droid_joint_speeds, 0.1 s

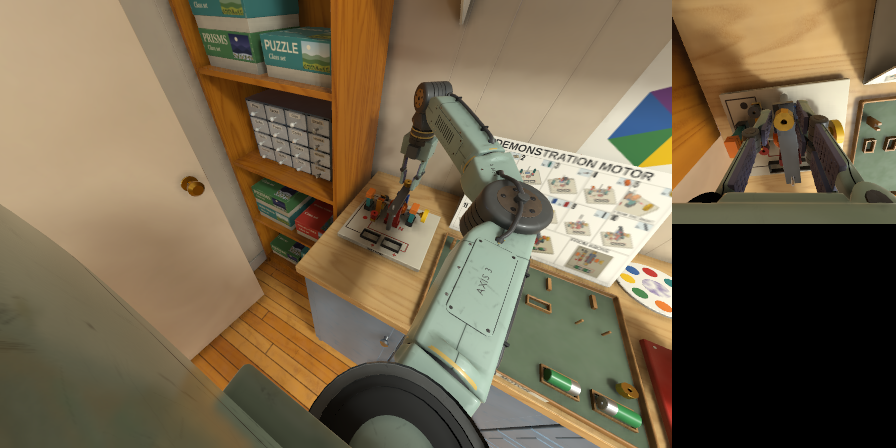R joints 14 99 -83 54 93 -101 -132, 868 154 133, 0 0 -100, -13 -99 0, 30. Torso joints 611. Base. Camera 225 42 562, 59 36 -72, 52 -85 0

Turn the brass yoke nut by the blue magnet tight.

[0.00, -0.02, 0.04, 0.00, -0.05, -0.02, -0.04, 0.86, 0.000, 0.000, 0.000, 0.00]
